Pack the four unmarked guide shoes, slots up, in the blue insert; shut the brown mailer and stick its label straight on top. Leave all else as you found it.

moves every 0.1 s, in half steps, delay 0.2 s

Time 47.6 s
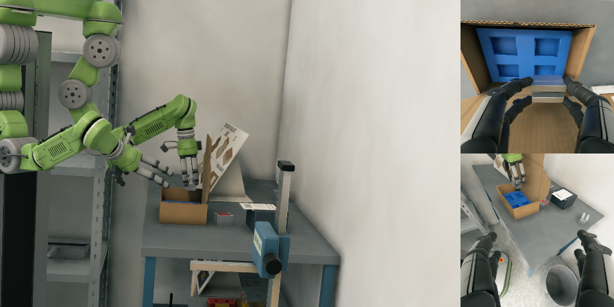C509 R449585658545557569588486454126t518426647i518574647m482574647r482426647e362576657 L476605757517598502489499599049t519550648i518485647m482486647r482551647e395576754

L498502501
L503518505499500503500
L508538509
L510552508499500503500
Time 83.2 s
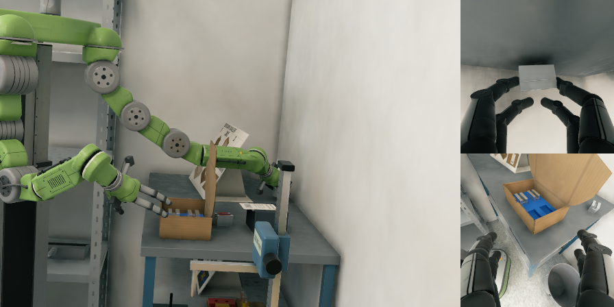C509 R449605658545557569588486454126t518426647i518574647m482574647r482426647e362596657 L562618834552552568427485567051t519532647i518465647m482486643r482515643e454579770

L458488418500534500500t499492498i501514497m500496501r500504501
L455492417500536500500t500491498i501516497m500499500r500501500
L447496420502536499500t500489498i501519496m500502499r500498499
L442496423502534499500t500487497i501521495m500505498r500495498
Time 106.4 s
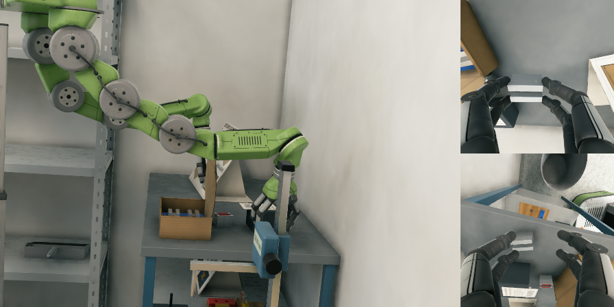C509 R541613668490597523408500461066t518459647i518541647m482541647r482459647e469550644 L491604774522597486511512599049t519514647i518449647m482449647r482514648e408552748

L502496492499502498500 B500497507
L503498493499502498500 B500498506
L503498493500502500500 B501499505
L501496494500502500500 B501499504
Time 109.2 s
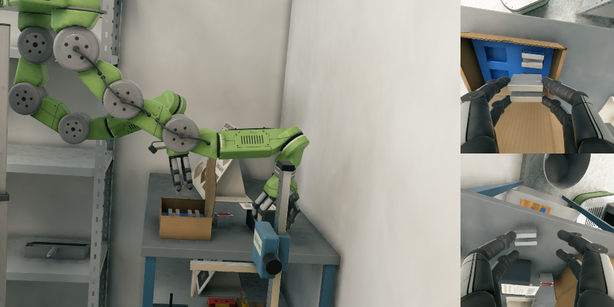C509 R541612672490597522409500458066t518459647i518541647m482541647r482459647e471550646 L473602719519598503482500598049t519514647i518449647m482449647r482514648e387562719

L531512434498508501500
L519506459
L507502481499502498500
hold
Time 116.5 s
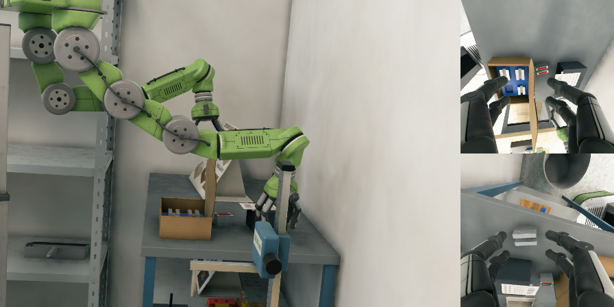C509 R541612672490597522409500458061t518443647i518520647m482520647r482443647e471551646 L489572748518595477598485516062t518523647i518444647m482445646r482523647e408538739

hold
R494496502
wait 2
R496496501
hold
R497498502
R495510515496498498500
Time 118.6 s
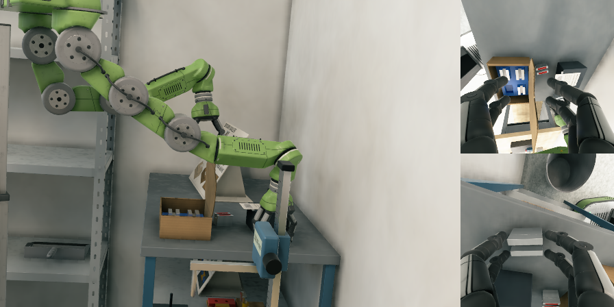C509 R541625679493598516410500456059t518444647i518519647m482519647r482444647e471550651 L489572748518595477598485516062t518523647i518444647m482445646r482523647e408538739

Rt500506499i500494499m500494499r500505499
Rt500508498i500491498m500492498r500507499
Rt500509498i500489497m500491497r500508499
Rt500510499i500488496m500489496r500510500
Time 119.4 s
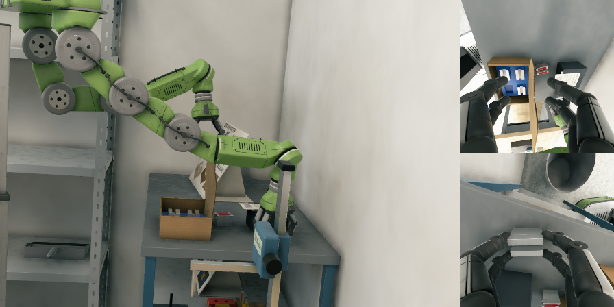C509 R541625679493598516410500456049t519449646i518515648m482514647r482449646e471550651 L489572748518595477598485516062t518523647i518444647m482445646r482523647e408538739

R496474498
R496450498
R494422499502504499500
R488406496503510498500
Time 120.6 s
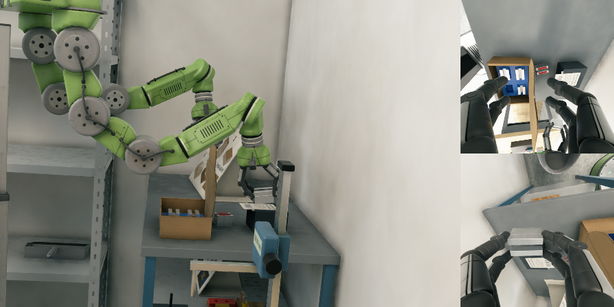C509 R524586669525592529404520520049t519449646i518514648m482514647r482449646e442568641 L489572748518595477598485516062t518523647i518444647m482445646r482523647e408538739

R423444459509564485500
R417458457495552489500
R411480455478538495500
R410502461464526504500
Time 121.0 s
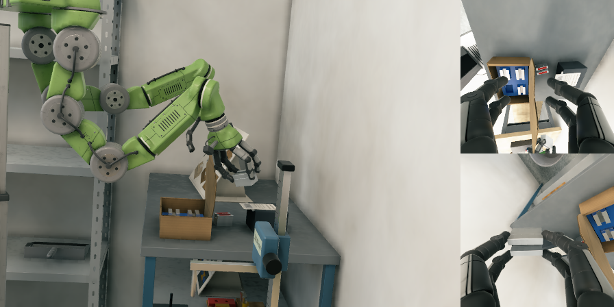C509 R509575660547586518426528561049t519449646i518514648m482514647r482449646e422573639 L489572748518595477598485516062t518523647i518444647m482445646r482523647e408538739

R410524490467526512500
R414540525477530515500
R428550561497534517500
R443554588513538516500
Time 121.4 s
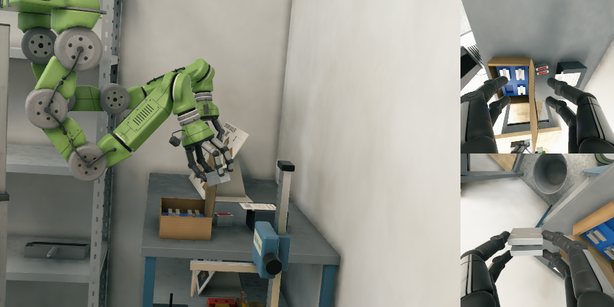C509 R490579657543590491438537569049t519450646i518514648m482514647r482449646e409572638 L489572748518595477598485516062t518523647i518444647m482445646r482523647e408538739

R450556602520540516500
R451554604523540516500
R451554604524540515500
R450552602526540514500e507480514 Le501502502
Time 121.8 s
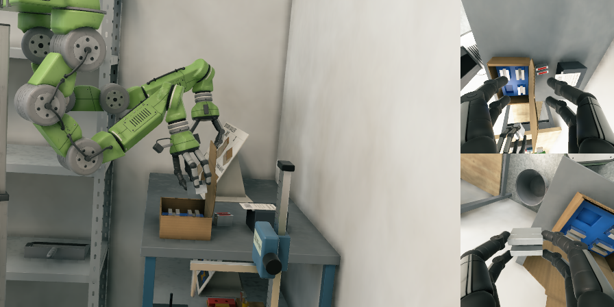C509 R480591676530595490456523587049t519450646i518514648m482514647r482449646e408568639 L489572748518595477598485516062t518523647i518444647m482445646r482523647e408538739

R454548594523536514500
R459542584522532512500
R469532563517524508500
R480520542512516507500
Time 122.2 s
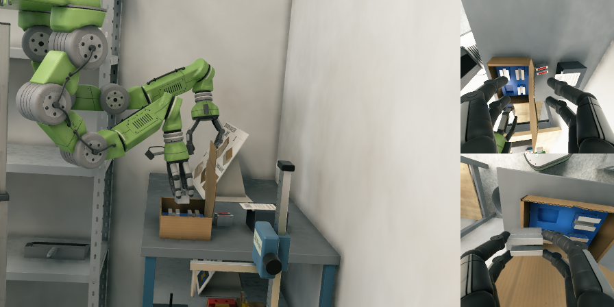C509 R470602696520598498480506598049t519449646i518514648m482514647r482449646e409565642 L489572748518595477598485516062t518523647i518444647m482445646r482523647e408538739

R490508521
R494502506503502501500
hold
hold
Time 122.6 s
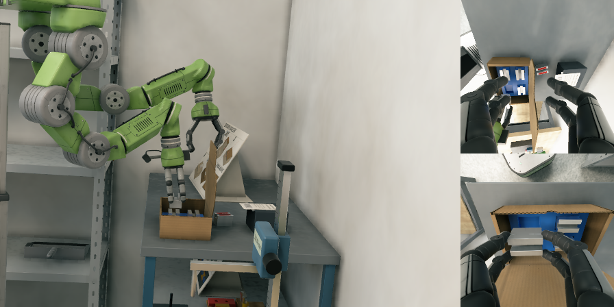C509 R468605702517599502487501599049t519449646i518514648m482514647r482449646e410565643 L489572748518595477598485516062t518523647i518444647m482445646r482523647e408538739

R497498499
hold
hold
R499500498
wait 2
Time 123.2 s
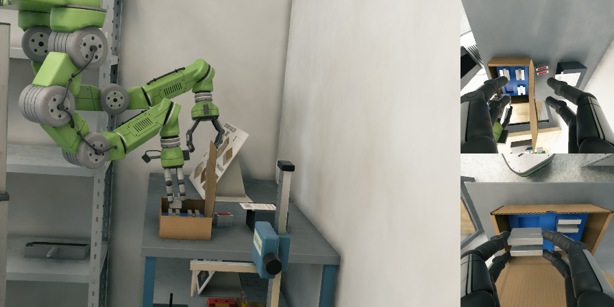C509 R468605702517598502487500599049t519449646i518514648m482514647r482449646e410566643 L489572748518595477598485516062t518523647i518444647m482445646r482523647e408538739

hold
R501518497503498501500
R501540494
R501554494503498501500
R501556497504498499500
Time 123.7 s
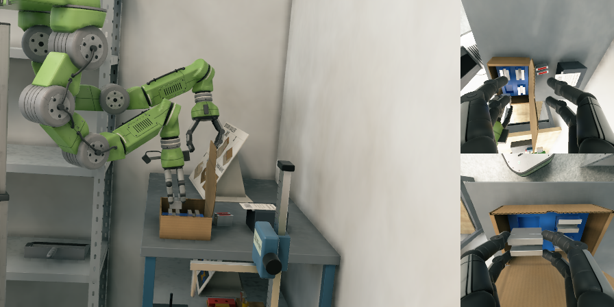C509 R468606701517598503486499599049t519449646i518514648m482514647r482449646e410566643 L489572748518595477598485516062t518523647i518444647m482445646r482523647e408538739

R499550496
R498538497
R497528499
R497524499
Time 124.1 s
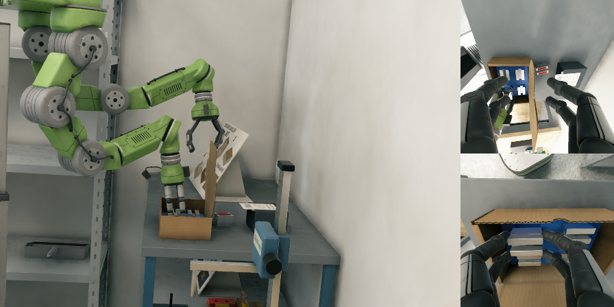C509 R469618701516599505485497599049t519449646i518514648m482514647r482449646e408570640 L489572748518595477598485516062t518523647i518444647m482445646r482523647e408538739

hold
R499504498
Rt500502501i500498499m500499500r500502500
Rt499503501i500497498m500498499r500503500
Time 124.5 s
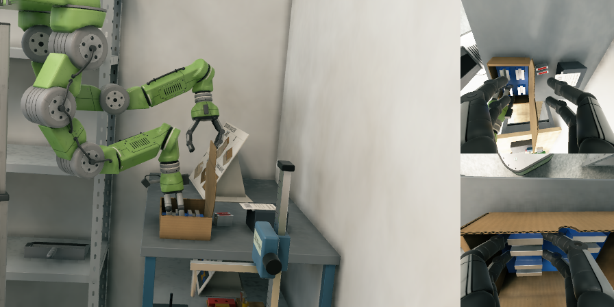C509 R469623701517598505485497599049t519449646i518514647m482514647r482449646e407571640 L489572748518595477598485516062t518523647i518444647m482445646r482523647e408538739

R497500499t500492500i500507499m500508499r500496500
R497500499t500487498i500508499r500493500
Rt500483497i500508499m500507498r500492500
Rt500492499i500507501m500508500r500495500
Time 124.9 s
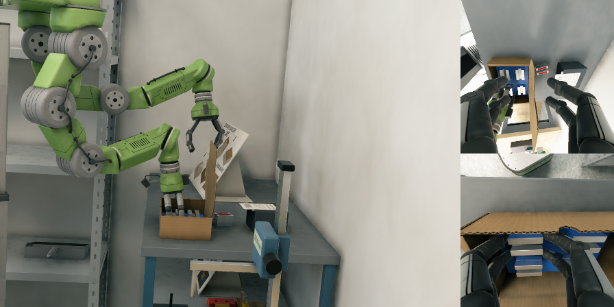C509 R469623701517598505485497599061t518442646i518519646m482519646r482446647e407571640 L489572748518595477598485516062t518523647i518444647m482445646r482523647e408538739

Rt500504501i500503501m500504501r500501500
Rt500509502
Rt500508501
Rm500499500
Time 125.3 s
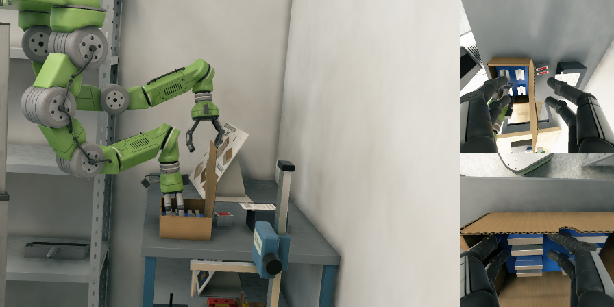C509 R469623701517598505485497599069t518439646i518524647m482525647r482443647e407571640 L489572748518595477598485516062t518523647i518444647m482445646r482523647e408538739

hold
hold
R499482498 L501498521500498500500t500495500i500505500m500506500r500495500
R497464499i500500501 L505498547500494500500i500511500m500512500
R494442506t500501500i500500501 L510500577500492500500t500495500i500512500m500513500r500495500
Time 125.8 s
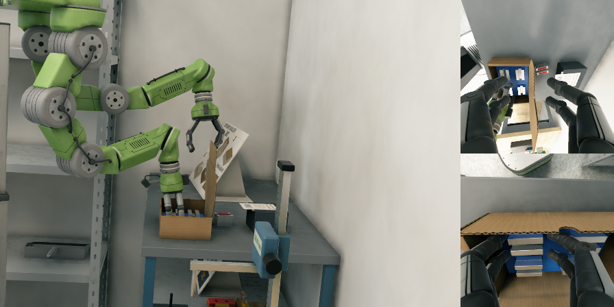C509 R469623701517598505485497599065t518443646i518524647m482524647r482444647e407571640 L489572748518595477598485516062t518523647i518444647m482445646r482523647e409538740

R490428511i500500499 L514500598500490500500t500496500i500512500m500513500r500495500
R489424512i500500499 L514498606501490497500i500512500m500512500
R486430512 L511498598501490497500i500512500m500512500
R488446508 L508498574502492499500i500512500m500512500
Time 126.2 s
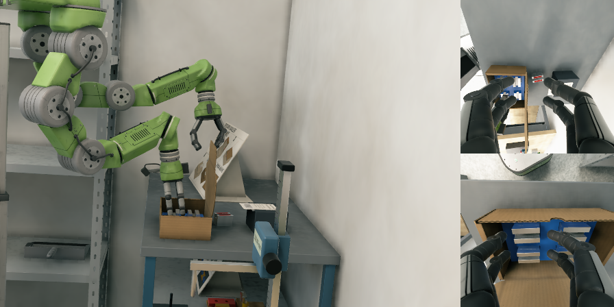C509 R468610702517598506485497599064t518444646i518524647m482524647r482444647e409567641 L492573766519595477596486522043t518516647i518458647m482459646r482517647e413533750

R492464505 L505496547i500512500m500512500
R496482501 L501498523i500512500m500512500
L499498506502498499500i500512500m500512500
Lm500507500
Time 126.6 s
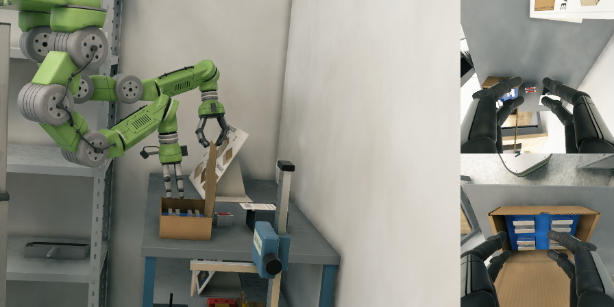C509 R466601704517598505485497599065t518444646i518524647m482524647r482444647e409564643 L494573780520595478595486526028t518515647i518472647m482473646r482515647e415529756

Lt500494498i500506498m500506498r500492497
Lt500499500i500502500m500501500r500499500
Lt500499500i500503500m500502500r500499500
Lt500496499i500509498m500508498r500494498 B496499497
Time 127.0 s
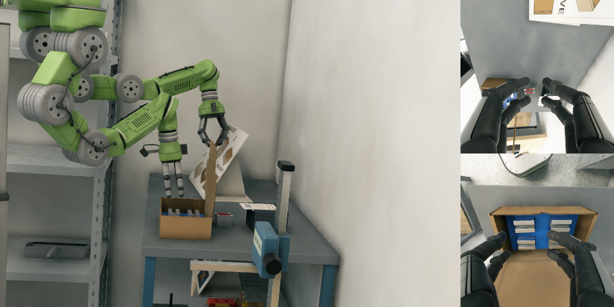C509 R466600704517598505485497599065t518444646i518524647m482524647r482444647e410564643 L494573780521595479595485527014t518513646i518482646m482483646r482512645e415530756

Lt500502501i500503501m500502501r500503501 B484495488
Li500501501 B469490477
Lt500504501i500498501 B457487469
Li500499500 B454486468
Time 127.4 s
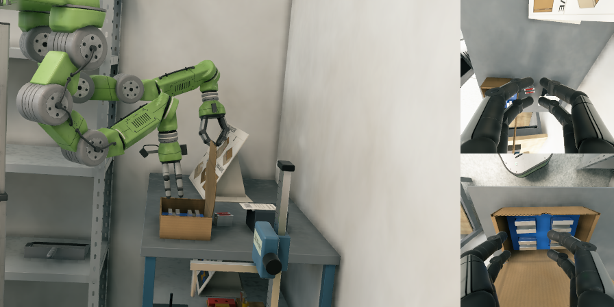C509 R465601700517599504487498599065t518444646i518524647m482524647r482444647e404564636 L495574776520595477596486525009t518512646i518487646m482487646r482511645e413530749

B460487471
B474491481
hold
hold
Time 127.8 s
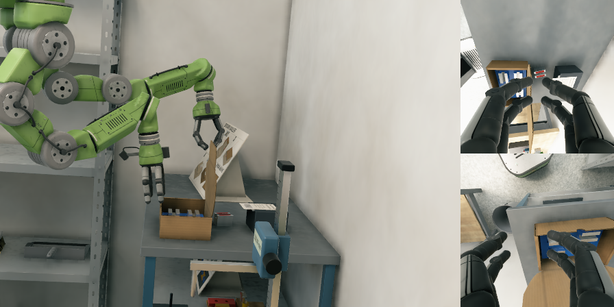C509 R453600676518598504495497600065t518444646i518524647m482524647r482444647e392564623 L489571749519596477597485517013t518515647i518485647m482485647r482515647e409530735

hold
hold
hold
hold
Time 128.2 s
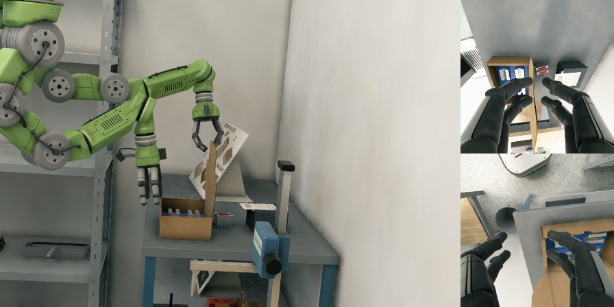C509 R454601676517599503496498600065t518444646i518524647m482524647r482444647e391564621 L491574749518595476598486516014t518515647i518485647m482485647r482515647e409530733

hold
hold
L505504504500500500500
hold
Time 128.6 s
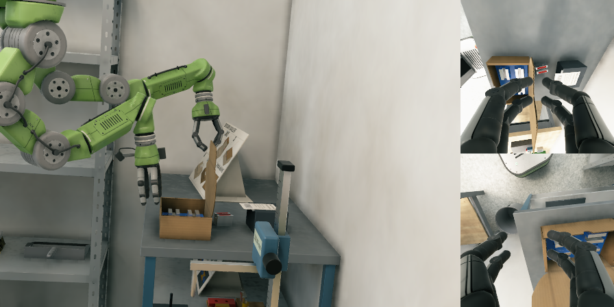C509 R452600674518598504496497600065t518444646i518524647m482524647r482444647e390564621 L489572746519595477598485516014t518515647i518485647m482485647r482515647e408530732

L499502503
R508480497501488497500 L494498499500500500500
R521458496499472496500
R543440496498450494500 L494494494
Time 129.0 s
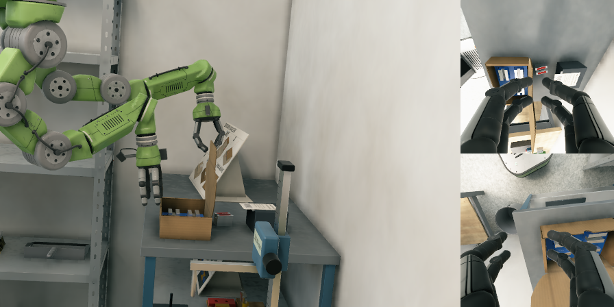C509 R453601675517598503497497600065t518444646i518524647m482524647r482444647e390564621 L490573748518595476598485516014t518515647i518485647m482485647r482515647e409530732

R562430500497434492500
R573432502498426489500
R576442503498424489500
R574452500498424489500
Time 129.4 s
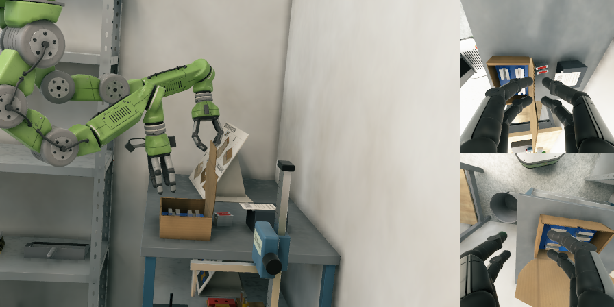C509 R464588675520598510458499591065t518444646i518524647m482524647r482444647e399560626 L489572747518595477598485516014t518515647i518485647m482485647r482515647e409530732

R571458499497426488500
R568466498497426488500
R567472499498426489500
R567476499498428489500
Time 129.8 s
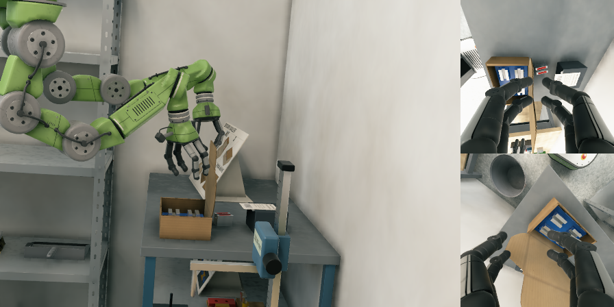C509 R480578676519596518417506555065t518444646i518524647m482524647r482444647e412557630 L490573748518595477598485516014t518515647i518485647m482485647r482515647e408530732

R567480499500432488500
R555486500499442491500
R539488501500458493500
R519492500499476496500
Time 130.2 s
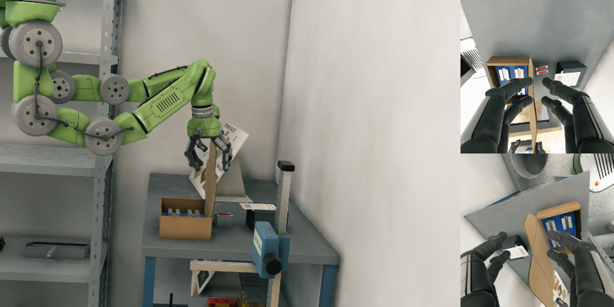C509 R494574676514596526401512507065t518444646i518524647m482524647r482444647e426552633 L489573747518595477598485516014t518515647i518485647m482485647r482515647e408530732

hold
hold
hold
hold
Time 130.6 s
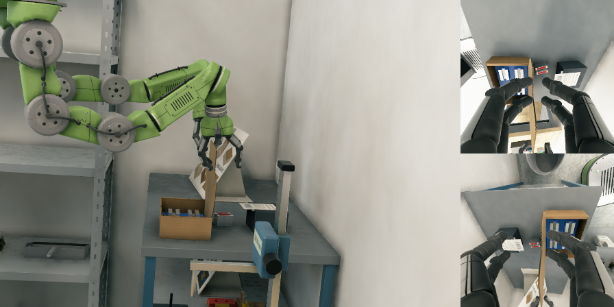C509 R498573676511596527401514492065t518444646i518524647m482524647r482444647e428551633 L490573747518595477598485516014t518515647i518485647m482485647r482515647e408530732

hold
hold
hold
R498498497
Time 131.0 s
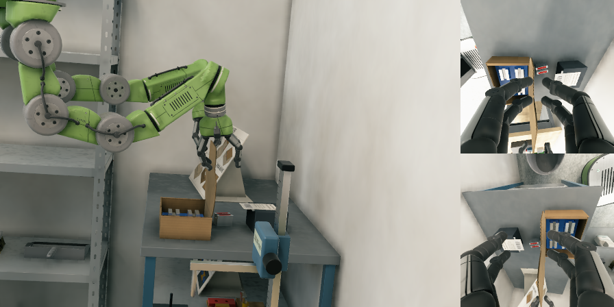C509 R498573676512596527401514492065t518444646i518524647m482524647r482444647e428551633 L489573747518595477598485516014t518515647i518485647m482485647r482515647e408530732

hold
hold
hold
R497504502t500511501i500495500m500495500r500505500 L496504498
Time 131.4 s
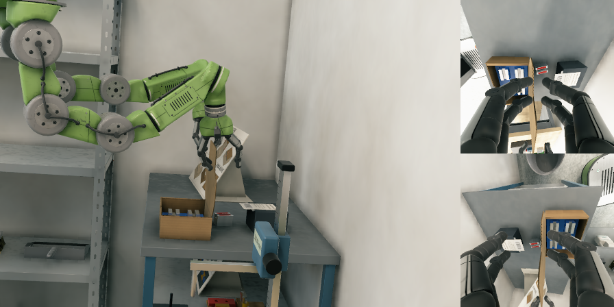C509 R498573676512596527401514492065t518444646i518524647m482524647r482444647e428551633 L489573747518595477598485516014t518515647i518485647m482485647r482515647e408530732

R496510505t500517501r500510500 L498510497
R494514506t500517500i500495500m500495500r500512500 L498516497
R494514506502502499500t500512500i500495500m500495500r500512500 L498518497
R494516506t500511500i500495500m500495500r500512500 L497520495
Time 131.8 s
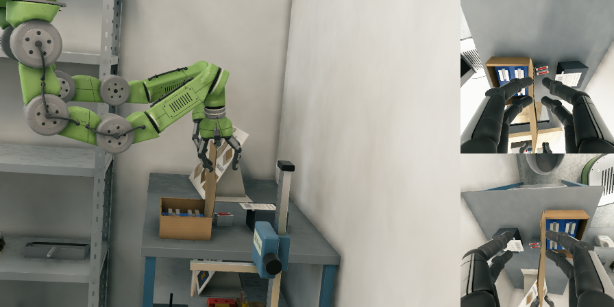C509 R498575677512596527401514492045t518459647i518520647m482520647r482452646e428552633 L490575747518596477598485516014t518515647i518485647m482485647r482515647e408531732

R494518506t500512500r500512500 L495520496
R496518505t500512500r500512500 L496518498
R497520502t500513500r500512500 L498518497
R497518502t500512500r500512500 L498518497
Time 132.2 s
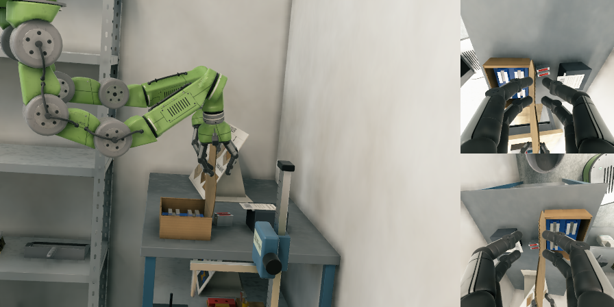C509 R497579678512595527401515493027t518473647i518515647m482515647r482466647e427555633 L489579747518596477598485516014t518515647i518485647m482485647r482515647e408534732

R497518499500502500500t500506500r500512500 L498518497
R497516499t500504500r500512500 L498516497
R497516499t500503499i500496499m500496499r500503499 L495514496
R497512499t500508497i500490496m500490496r500506497 L495512496
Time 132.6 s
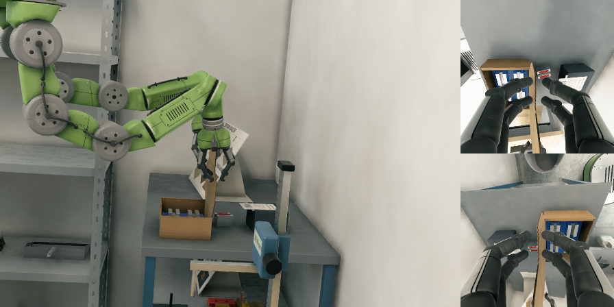C509 R497583678512595527401515494016t518483647i518515647m482515647r482480647e426557633 L490583746518596477598485516014t518515647i518485647m482485647r482515647e407536731

R498506501t500501500i500501500m500501500r500503500 L496508498
R497502499m500503501 L499502498
R497500499i500506502
hold
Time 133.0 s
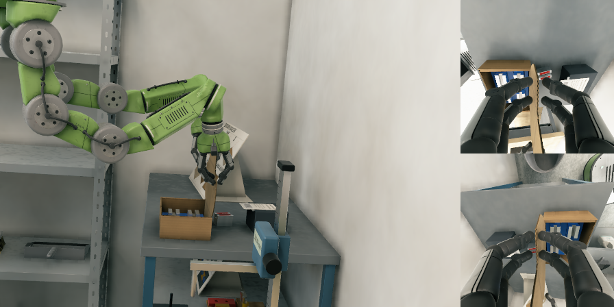C509 R497585679512595527401515494010t518487646i518512646m482513646r482484646e426558633 L489585746518595477598485516014t518515647i518485647m482485647r482515647e407537731

Rt500499500
hold
hold
L496498498
R496498498
L496498498
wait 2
